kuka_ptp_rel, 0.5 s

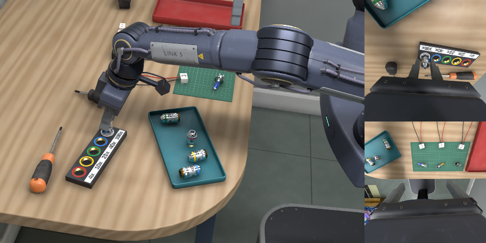R joints -29 22 -3 96 -18 71 33, 423 -88 226, 0 0 -100, 0 -100 0, 110. L joints 8 64 29 58 -55 59 -162, 687 153 52, 26 -2 -97, 19 98 3, 27. Torso joints 534. Camera 519 1147 944, 0 -75 -66, -100 -6 7

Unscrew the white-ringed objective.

L: PTP_REL {A1 -0.05, A2 0.07, A3 0.04, A4 -0.22, A5 0.13, A6 0.41, A7 -1.15}
L: GRIP(16.9)
